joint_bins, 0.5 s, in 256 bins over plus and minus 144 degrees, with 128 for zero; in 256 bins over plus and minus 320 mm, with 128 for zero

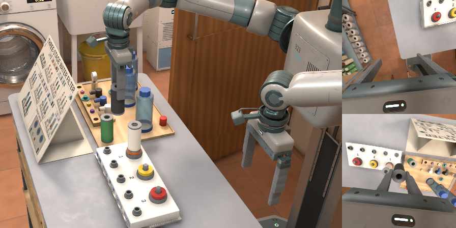R joints 101 32 -93 84 -81 94 -131, 680 -195 259, 0 0 -100, 6 -100 0, 44. L joints -24 130 28 122 -59 70 -136, 468 353 306, 0 0 -100, 0 -100 0, 128. Torso joints 760. Base. Camera 1021 1113 1110, -31 -76 -57, -94 34 6

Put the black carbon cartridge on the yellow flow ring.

126 119 128 130 127 126 139 72 128 128 128 128 128 128 128 255 128 128 128 128
